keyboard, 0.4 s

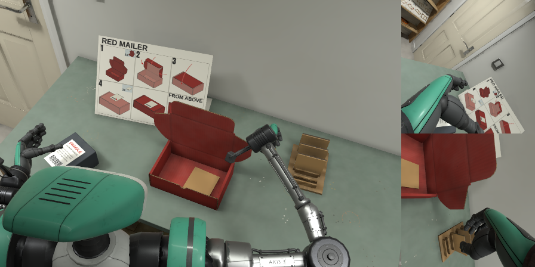R 244 1073 790, 51 86 -1, -21 14 97, 24, tips 15 27 125, 21 66 126, 4 66 125, -13 67 121, -28 69 109. L -433 1058 827, 75 1 66, 66 -14 -74, 96, tips 15 12 123, 21 -106 124, 4 -106 125, -13 -107 122, -28 -104 102. Base. Camera 1280, 2 78 63, 100 -3 0

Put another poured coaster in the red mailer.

R> d46 r5 i3 e7 x1
